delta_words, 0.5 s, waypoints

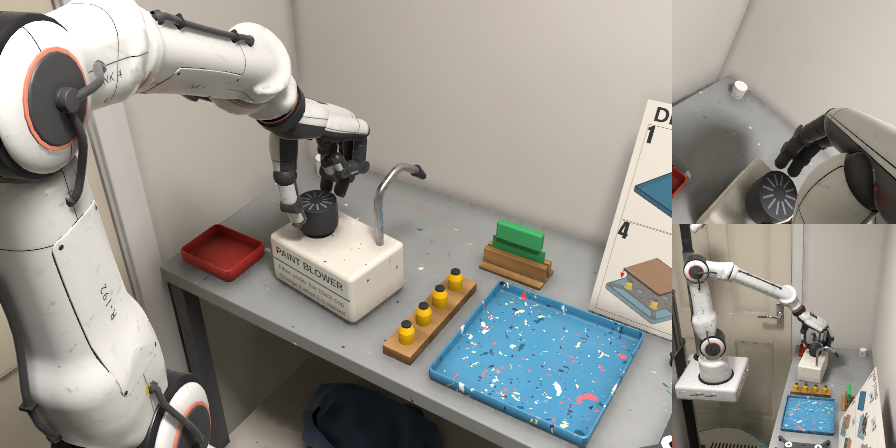R -67 609 936, 1 100 0, 54 0 84, 70, tips 21 21 176, 34 111 178, 9 112 178, -14 58 94, -30 55 85. Base. Camera 1603, -4 57 82, 100 6 0

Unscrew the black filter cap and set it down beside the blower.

R left 1 down 13 tipaway 0 close 32t502523497i499484498m500482498r500500497l500501497 B500500500
